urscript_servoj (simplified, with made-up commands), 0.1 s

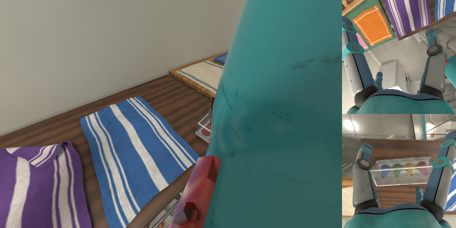R joints 13 103 -91 141 19 -39 53, 76 -438 940, 0 0 -100, 90 44 0, 126, tips 0 -73 123, 96 0 109, 0 73 123, -96 0 109. L joints 79 64 -44 109 -76 113 -25, 403 260 1311, 0 0 -100, 0 -100 0, 126, tips 0 73 123, 96 0 109, 0 -73 123, -96 0 109. Torso joints 632. Base. Head -60 45. Camera 115 -70 1229, 36 -61 -71, -86 -51 0
right: servoj([0.2288, 1.8044, -1.5821, 2.4604, 0.3352, -0.6734, 0.9207])
right: rq_move(0)
right: set_thumb([0.000, -0.073, 0.123])
right: set_index([0.096, 0.000, 0.109])
right: set_middle([0.000, 0.073, 0.123])
right: set_ring([-0.096, 0.000, 0.109])
left: servoj([1.3743, 1.1085, -0.7645, 1.8944, -1.3263, 1.9719, -0.4283])
left: rq_move(0)
left: set_thumb([0.000, 0.073, 0.123])
left: set_index([0.096, 0.000, 0.109])
left: set_middle([0.000, -0.073, 0.123])
left: set_ring([-0.096, 0.000, 0.109])
set_torso([0.632])
set_base([0.000, 0.000, 0.0000])
set_head([-1.0394, 0.7907])

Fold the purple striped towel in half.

right: servoj([0.2287, 1.8048, -1.5813, 2.4619, 0.3352, -0.6753, 0.9239])
right: set_index([0.097, 0.000, 0.108])
right: set_middle([0.000, 0.072, 0.123])
right: set_ring([-0.095, 0.000, 0.109])
left: servoj([1.3734, 1.1077, -0.7655, 1.8929, -1.3280, 1.9712, -0.4299])
set_base([0.000, 0.001, -0.0472])
set_head([-1.0378, 0.7900])
